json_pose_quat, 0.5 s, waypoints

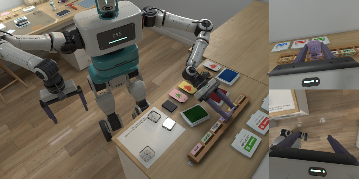R 374 -345 167, 0 0 -100, 0 -100 0, 128. L 667 313 80, 88 26 -39, 28 -96 0, 59. Base. Camera 974 -273 834, -64 26 -73, 45 89 -8
{"right": {"position": [0.374, -0.345, 0.167], "rotation": [0.000, 1.000, 0.000, 0.000], "gripper": 0.128}, "left": {"position": [0.667, 0.313, 0.080], "rotation": [0.079, -0.824, -0.121, -0.549], "gripper": 0.059}, "base": [0.000, 0.000, 0.000]}

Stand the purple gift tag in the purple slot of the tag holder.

{"left": {"position": [0.667, 0.313, 0.079], "gripper": 0.074}}
